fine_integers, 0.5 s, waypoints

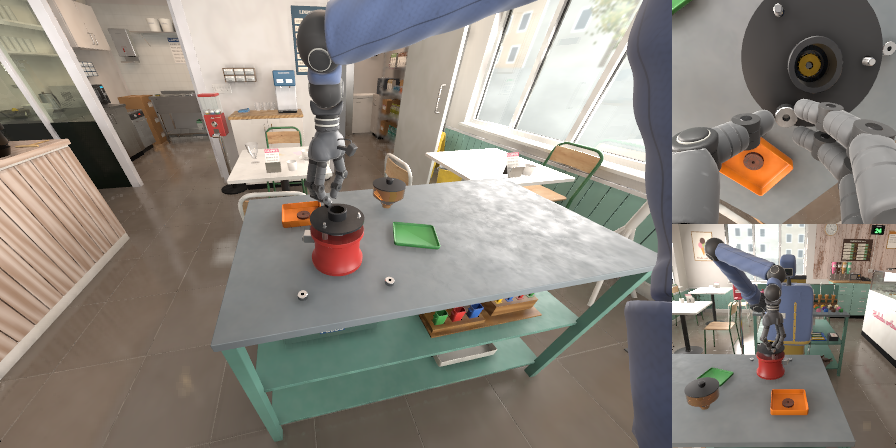R 724 -64 1038, 0 0 -100, -67 75 0, 19, tips 0 -22 177, 15 20 178, -15 20 178. Camera 144 -15 1336, 82 -10 -57, -12 -99 0
72433,-6420,103793,-11191,29349,10,1867,0,-2153,17655,1517,1959,17809,-1517,1970,17813

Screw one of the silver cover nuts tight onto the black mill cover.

72548,-6180,103799,-23623,20681,19,1245,0,-1596,17514,1517,1587,17671,-1517,1600,17675
